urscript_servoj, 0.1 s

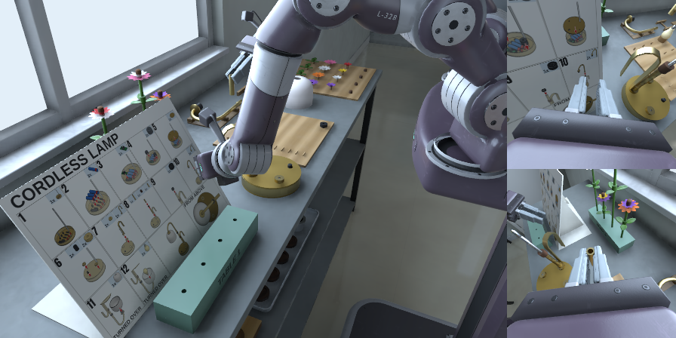R joints 5 42 33 53 -108 -59 -119, 630 -56 1037, 30 79 -53, 93 -36 0, 12. L joints 26 42 23 101 109 51 17, 541 245 954, 68 -48 -55, -57 -82 1, 20. Torso joints 753. Base. Camera 140 864 1421, 36 -76 -55, -90 -43 0
servoj([0.0877, 0.7416, 0.5783, 0.9306, -1.8833, -1.0295, -2.0812]) # right
rq_move(221) # right
servoj([0.4618, 0.7265, 0.4048, 1.7576, 1.8972, 0.8866, 0.2974]) # left
rq_move(200) # left
set_torso([0.753])
set_base([0.000, 0.000, 0.0000])

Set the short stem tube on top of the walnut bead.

servoj([0.0440, 0.9024, 0.3750, 0.7498, -2.0814, -1.3344, -1.9628]) # right
rq_move(231) # right
servoj([0.4621, 0.7269, 0.4046, 1.7572, 1.8963, 0.8867, 0.2979]) # left
set_base([0.000, 0.000, -0.0001])
